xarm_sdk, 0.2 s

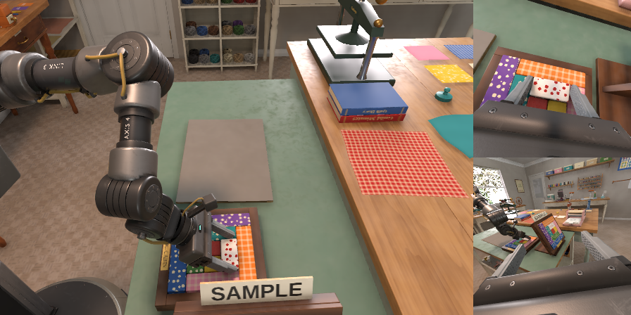R 429 -382 292, 76 65 -7, 65 -75 12, 110. L 631 124 60, 68 17 -72, 24 -97 0, 74. Base. Camera 708 -221 681, -13 71 -69, 98 17 0
right.set_servo_cartesian([428.7, -382.0, 292.3, 119.7, -81.9, 101.3])
right.set_gripper_position(850)
left.set_servo_cartesian([631.0, 123.9, 59.6, -179.7, -44.3, 13.5])
left.set_gripper_position(573)
base.move(0.0, 0.0, 0.0)

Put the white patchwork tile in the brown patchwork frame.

right.set_servo_cartesian([428.7, -382.2, 292.2, 119.6, -81.9, 101.4])
left.set_servo_cartesian([631.1, 123.8, 56.1, -179.7, -44.3, 13.5])
left.set_gripper_position(497)
base.move(0.2, 0.0, 0.0)
